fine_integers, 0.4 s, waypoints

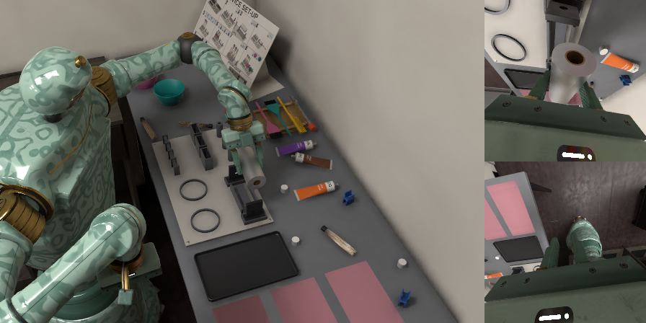R 382 -343 263, 0 0 -100, -84 -54 0, 25. L 530 176 129, 26 -35 -90, 89 45 9, 54. Base. Camera 674 -835 1160, -12 70 -70, 99 17 0
38249,-34335,26255,27552,-15012,-42,2547,53041,17640,12927,14449,22956,-2165,5383,0,0,0

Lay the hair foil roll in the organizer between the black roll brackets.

38239,-34362,26239,27550,-15011,-38,2547,51734,16299,7377,13669,23272,-3394,4887,-4,2,-1
